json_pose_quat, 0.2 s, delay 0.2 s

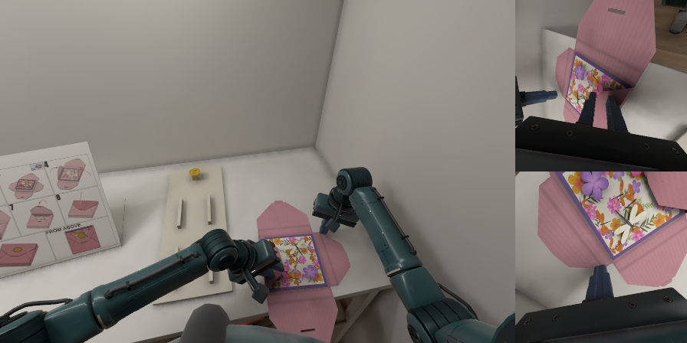R 483 -274 32, 8 13 -99, 41 90 15, 0. L 386 -107 39, 10 -59 -80, -5 80 -60, 19. Base. Head -10 42. Camera 111 -14 628, 73 -13 -67, -17 -98 0
{"right": {"position": [0.483, -0.274, 0.032], "rotation": [0.026, 0.212, 0.974, 0.070], "gripper": 0.000}, "left": {"position": [0.386, -0.107, 0.039], "rotation": [0.040, -0.042, 0.948, -0.312], "gripper": 0.019}, "base": [0.000, 0.000, 0.000], "head": [-0.175, 0.734]}

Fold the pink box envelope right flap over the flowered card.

{"right": {"position": [0.478, -0.313, 0.019], "rotation": [0.025, 0.323, 0.946, -0.003]}, "left": {"position": [0.386, -0.106, 0.035], "rotation": [0.039, -0.042, 0.949, -0.310], "gripper": 0.020}, "head": [-0.173, 0.732]}
